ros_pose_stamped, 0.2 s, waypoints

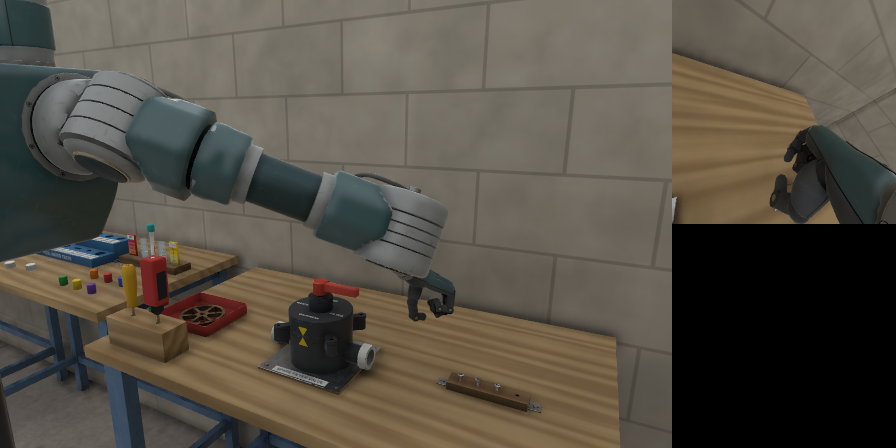R 597 -361 104, -1 -4 -100, 77 -64 2, 10, tips 18 29 106, 18 65 108, 6 43 74, -10 40 66, -21 39 60. Base. Camera -272 -641 538, 84 49 -24, 50 -86 -1
pose: {position: {x: 0.5967, y: -0.3606, z: 0.1037}, orientation: {x: 0.906, y: 0.422, z: -0.012, w: 0.018}}
gripper: {position: 0.0097}
thumb: {thumb_x: 0.0179, thumb_y: 0.0294, thumb_z: 0.1063}
index: {index_x: 0.0177, index_y: 0.0649, index_z: 0.1076}
middle: {middle_x: 0.0064, middle_y: 0.0433, middle_z: 0.0741}
ring: {ring_x: -0.0097, ring_y: 0.0401, ring_z: 0.0658}
little: {little_x: -0.0210, little_y: 0.0390, little_z: 0.0597}
base: {forward: 0.0000, left: 0.0000, turn_left: 0.000}

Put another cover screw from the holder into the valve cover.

pose: {position: {x: 0.5818, y: -0.4137, z: 0.0942}, orientation: {x: 0.908, y: 0.420, z: -0.011, w: 0.016}}
gripper: {position: 0.0109}
thumb: {thumb_x: 0.0179, thumb_y: 0.0291, thumb_z: 0.1061}
index: {index_x: 0.0177, index_y: 0.0643, index_z: 0.1080}
middle: {middle_x: 0.0063, middle_y: 0.0434, middle_z: 0.0732}
ring: {ring_x: -0.0097, ring_y: 0.0402, ring_z: 0.0656}
little: {little_x: -0.0210, little_y: 0.0392, little_z: 0.0599}
base: {forward: 0.0001, left: -0.0001, turn_left: 0.000}
